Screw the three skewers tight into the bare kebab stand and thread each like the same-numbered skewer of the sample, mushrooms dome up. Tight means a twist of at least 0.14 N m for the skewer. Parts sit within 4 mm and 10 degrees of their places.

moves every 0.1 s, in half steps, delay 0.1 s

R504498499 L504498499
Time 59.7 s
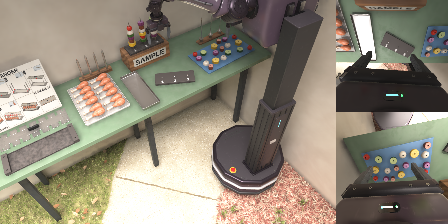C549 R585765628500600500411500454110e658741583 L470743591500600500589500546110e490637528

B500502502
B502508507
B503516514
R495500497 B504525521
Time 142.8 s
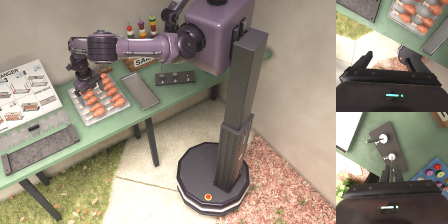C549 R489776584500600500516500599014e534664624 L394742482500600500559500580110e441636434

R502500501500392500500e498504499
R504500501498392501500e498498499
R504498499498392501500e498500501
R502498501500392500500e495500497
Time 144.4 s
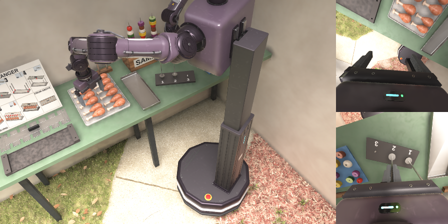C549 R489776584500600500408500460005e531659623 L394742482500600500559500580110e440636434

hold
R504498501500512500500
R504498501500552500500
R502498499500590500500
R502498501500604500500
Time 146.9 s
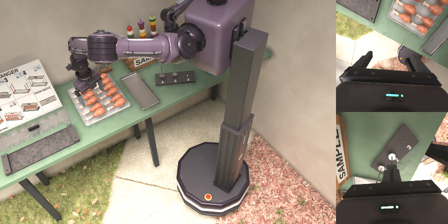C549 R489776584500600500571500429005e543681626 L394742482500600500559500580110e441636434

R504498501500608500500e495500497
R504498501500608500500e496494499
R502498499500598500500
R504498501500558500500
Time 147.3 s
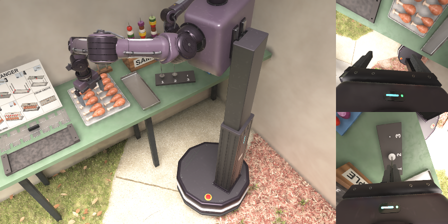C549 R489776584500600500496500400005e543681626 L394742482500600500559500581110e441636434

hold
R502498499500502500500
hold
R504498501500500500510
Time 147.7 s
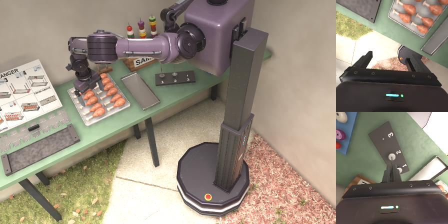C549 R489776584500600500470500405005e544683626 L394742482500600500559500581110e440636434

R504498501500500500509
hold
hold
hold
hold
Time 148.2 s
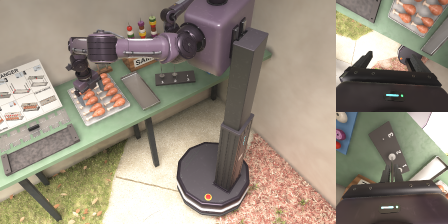C549 R489776584500600500470500405014e544683626 L394742482500600500559500581110e441636434

R502500499500490500500
R502500499500450500500
R502498499500410500500e488480501
R502498499500394500500
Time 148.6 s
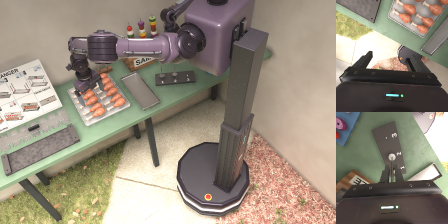C549 R489776584500600500496500400014e544682626 L394742482500600500559500581110e440636434

R502500499500392500500
R504500501498392501500e490476501
R504498501498392501500
R504498501501392502500
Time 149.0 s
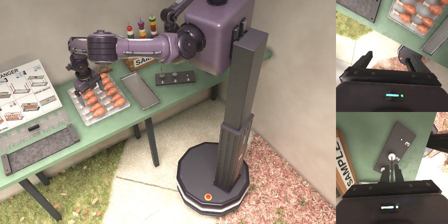C549 R489776584500600500571499430014e541677626 L394742482500600500559500581110e441636434

R504498499501392502500
R502498499500392500500e484478496
R502500499500392500500
R502500501500392500500
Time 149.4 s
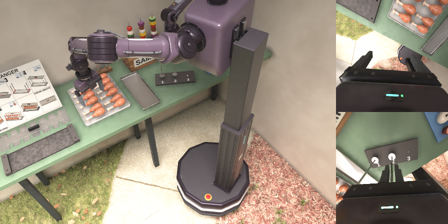C549 R489776584500600500600500506014e539672626 L394742482500600500559500580110e440636434

R504498501500392500500e484472496
R504498499501392502500
R502498499501392502500
R504498501500392500500
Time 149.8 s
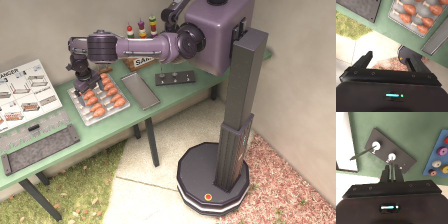C549 R489776584500600500563500578014e536667625 L394742482500600500559500581110e440636434

R502498501500392500500
R502500501500392500500e491492496
R504500499500392500500e501504502
R504500501500392500500e498502499
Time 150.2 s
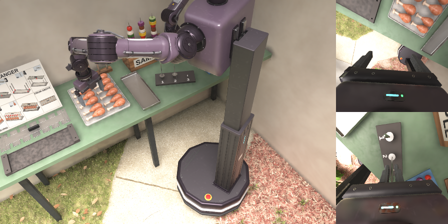C549 R489776584500600500485500599014e534663624 L394742482500600500559500581110e440636434

R502498501500392500500e498502501
R502498499498392501500e498502499
R504500499498392501500e498502501
R504500499500392500500e495502497
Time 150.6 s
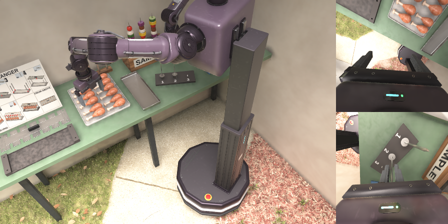C549 R489777584500600500417500555014e534663624 L394742482500600500559500581110e441636434

R502498501500402500500
R504498501500442500500
hold
hold
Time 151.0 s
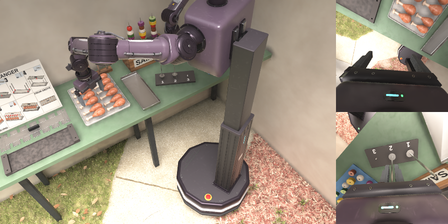C549 R489776584500600500400500501014e533662624 L394742482500600500559500580110e441637433

R502500501500500500486
hold
hold
hold
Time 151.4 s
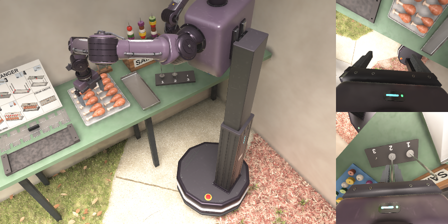C549 R489776584500600500400500501006e533662624 L394742482500600500559500581110e441637433

R504498499
hold
R504498499500510500500
R504498499500550500500
R504498499500590500500
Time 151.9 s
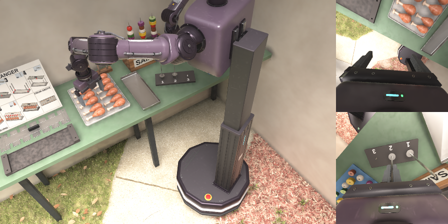C549 R489776584500600500400500504005e533662624 L394742482500600500559500580110e441637433

R504498499500606500500
R502498499500608500500
R502498499500608500500
R502498499500610500500
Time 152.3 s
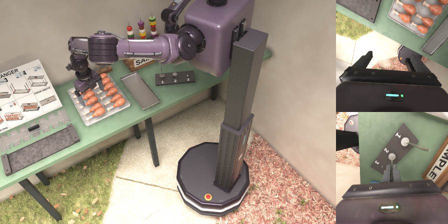C549 R489776584500600500430500571005e537668625 L394742482500600500559500580110e441637433

R502498499500610500500e509520502
R502498499500608500500
R502498499500608500500
R502498499500608500500
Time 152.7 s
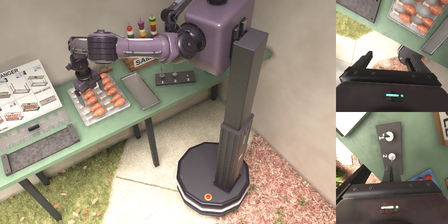C549 R489776584500600500506500600005e539673626 L394742482500600500559500581110e440636434

R502498501500608500500e506516500
R502498501500608500500
R502498501500608500500
R502498501500608500500
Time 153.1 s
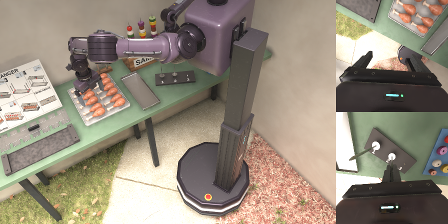C549 R489776584500600500578500562005e542678626 L394742482500600500559500581110e441636434

R502498501500608500500
R502498501500608500500e502508499
R502498501500608500500e494494500
R504498501500608500500
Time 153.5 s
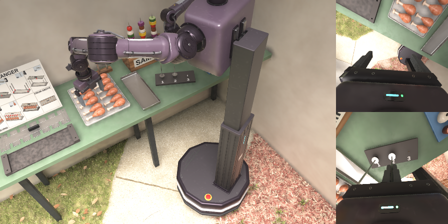C549 R489777584500600500599500484005e544682626 L394742482500600500559500581110e441636434

R504498501500608500500e498500499
R504498501500608500500e494492500
R504498501500608500500
R504498501500608500500e496496499
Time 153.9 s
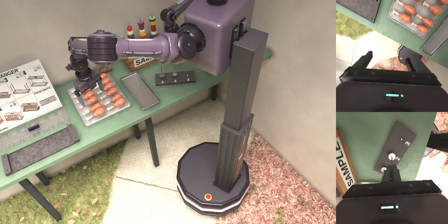C549 R489777584500600500555500416005e543681626 L394742482500600500559500581110e441636434

R504498501500608500500
R504498501500598500500e499508498
R504498501500558500500
R504498501500518500500
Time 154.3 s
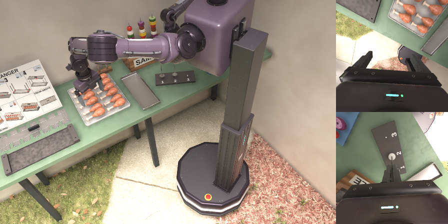C549 R489777584500600500478500402005e544682626 L394742482500600500559500581110e441636434

hold
hold
R504498499500500500521
hold
hold
